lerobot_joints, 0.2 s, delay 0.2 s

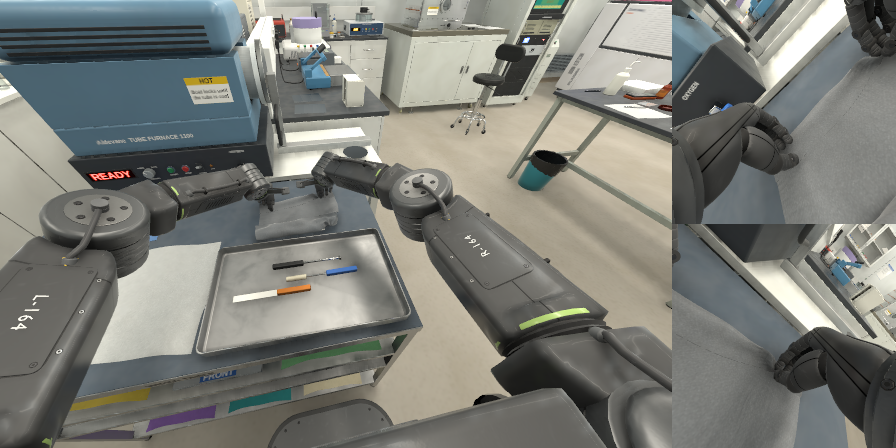R joints 86 5 -113 37 76 -40 48, 744 -79 12, 6 0 -100, 100 0 6, 0, tips 13 37 103, 18 48 105, 3 47 105, -10 44 102, -23 46 92. L joints 91 11 -119 53 72 -40 60, 721 89 14, 6 0 -100, -100 1 -6, 14, tips 13 -26 105, 18 -52 105, 4 -52 106, -11 -53 103, -23 -55 92. Torso joints 615. Base. Camera 133 -15 506, 68 -13 -72, -19 -98 0
{"right_j1.pos": 85.8, "right_j2.pos": 4.8, "right_j3.pos": -112.8, "right_j4.pos": 36.6, "right_j5.pos": 76.1, "right_j6.pos": -40.4, "right_j7.pos": 47.8, "right_grip.pos": 0, "right_thumb_x.pos": 12.9, "right_thumb_y.pos": 36.8, "right_thumb_z.pos": 102.7, "right_index_x.pos": 17.5, "right_index_y.pos": 47.9, "right_index_z.pos": 104.9, "right_middle_x.pos": 3.5, "right_middle_y.pos": 47.4, "right_middle_z.pos": 104.5, "right_ring_x.pos": -10.1, "right_ring_y.pos": 44.3, "right_ring_z.pos": 102.4, "right_little_x.pos": -23.4, "right_little_y.pos": 45.5, "right_little_z.pos": 92.0, "left_j1.pos": 91.1, "left_j2.pos": 11.4, "left_j3.pos": -119.1, "left_j4.pos": 52.8, "left_j5.pos": 71.8, "left_j6.pos": -40.0, "left_j7.pos": 60.1, "left_grip.pos": 18, "left_thumb_x.pos": 12.8, "left_thumb_y.pos": -25.5, "left_thumb_z.pos": 104.8, "left_index_x.pos": 17.9, "left_index_y.pos": -52.4, "left_index_z.pos": 105.4, "left_middle_x.pos": 3.6, "left_middle_y.pos": -52.3, "left_middle_z.pos": 105.6, "left_ring_x.pos": -10.7, "left_ring_y.pos": -52.9, "left_ring_z.pos": 102.5, "left_little_x.pos": -23.4, "left_little_y.pos": -55.0, "left_little_z.pos": 92.0, "t1.pos": 614.7, "forward.pos": 0.0, "left.pos": 0.0, "turn_left.pos": 0.0}

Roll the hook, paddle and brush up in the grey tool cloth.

{"right_j1.pos": 88.9, "right_j2.pos": 7.1, "right_j3.pos": -115.0, "right_j4.pos": 42.7, "right_j5.pos": 75.7, "right_j6.pos": -41.3, "right_j7.pos": 51.8, "right_grip.pos": 0, "right_thumb_x.pos": 13.8, "right_thumb_y.pos": 42.9, "right_thumb_z.pos": 100.5, "right_index_x.pos": 17.4, "right_index_y.pos": 43.0, "right_index_z.pos": 103.1, "right_middle_x.pos": 3.5, "right_middle_y.pos": 45.8, "right_middle_z.pos": 103.8, "right_ring_x.pos": -10.1, "right_ring_y.pos": 43.3, "right_ring_z.pos": 102.4, "right_little_x.pos": -23.4, "right_little_y.pos": 44.5, "right_little_z.pos": 92.0, "left_j1.pos": 92.1, "left_j2.pos": 12.0, "left_j3.pos": -118.8, "left_j4.pos": 54.1, "left_j5.pos": 71.7, "left_j6.pos": -40.9, "left_j7.pos": 60.2, "left_grip.pos": 34, "left_thumb_x.pos": 12.3, "left_thumb_y.pos": -17.3, "left_thumb_z.pos": 104.9, "left_index_x.pos": 17.9, "left_index_y.pos": -57.7, "left_index_z.pos": 105.4, "left_middle_x.pos": 3.6, "left_middle_y.pos": -57.7, "left_middle_z.pos": 105.6, "left_ring_x.pos": -10.7, "left_ring_y.pos": -58.2, "left_ring_z.pos": 102.5, "left_little_x.pos": -23.3, "left_little_y.pos": -59.6, "left_little_z.pos": 92.0, "t1.pos": 615.8, "forward.pos": 0.1, "left.pos": 0.0, "turn_left.pos": 0.0}
